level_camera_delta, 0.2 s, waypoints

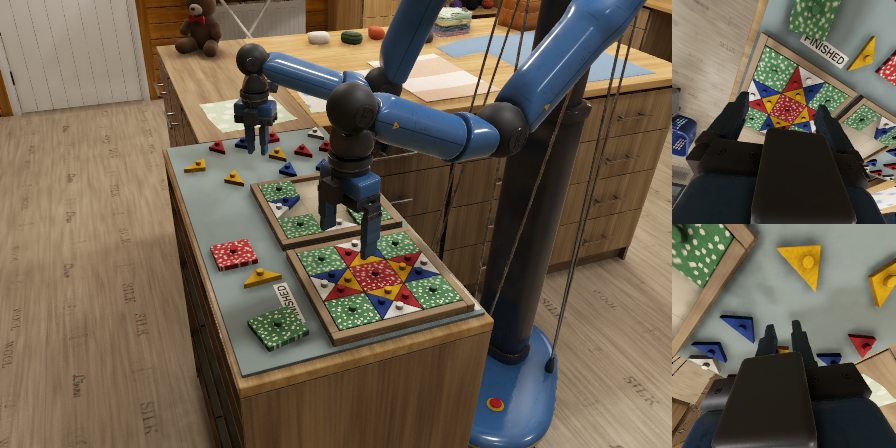R -185 661 1385, 0 100 -1, -98 1 21, 23. L 29 558 842, 0 100 0, -63 0 78, 94. Base. Camera 1610, 1 54 84, 100 -2 0

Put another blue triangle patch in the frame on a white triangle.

R473501561501501500500 L500500500 B500500500
